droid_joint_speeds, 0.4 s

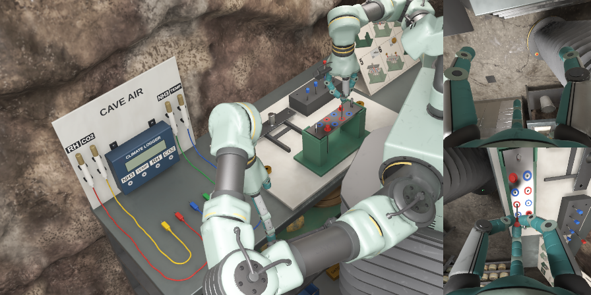R joints 89 63 -71 136 -124 129 -94, 336 -281 226, 0 -1 -100, 53 -85 0, 6, tips 0 -11 146, 10 6 146, -9 5 146. L joints 122 64 -86 127 -109 135 -73, 324 300 346, 0 0 -100, 0 -100 0, 142, tips 0 82 147, 71 -41 147, -71 -41 147. Torso joints 428. Base. Camera -70 863 1159, 45 -59 -67, -86 -50 -14

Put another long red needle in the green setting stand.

[-0.37, 0.05, -0.14, 0.05, -0.25, -0.34, 0.15, 1.00, 0.000, 0.000, 0.000, 0.000, 0.000, 0.000, 0.000, 0.000, 0.000, 0.00, 0.00, 0.00, 0.00, 0.00, 0.00, 0.00, 0.00, 0.000, 0.000, 0.000, 0.000, 0.000, 0.000, 0.000, 0.000, 0.000, 0.000, 0.000, 0.000, 0.000]
